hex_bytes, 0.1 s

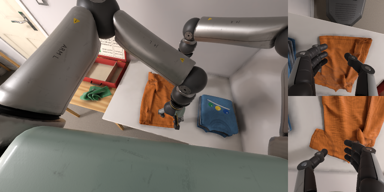R 207 519 439, 1 100 -2, -99 1 14, 45, tips 0 -32 145, 23 30 147, 0 30 147, -23 30 147. L 136 524 181, 1 100 0, -99 1 14, 45, tips 0 32 145, 23 -31 147, 0 -31 147, -23 -30 147. Base. Camera 649, 0 86 51, 100 0 0

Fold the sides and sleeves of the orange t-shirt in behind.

7F97D1819800801839A5880080E8018008008008008008008008008007FD7E981A800800800A4E800800800800800800800800800800800800800800800
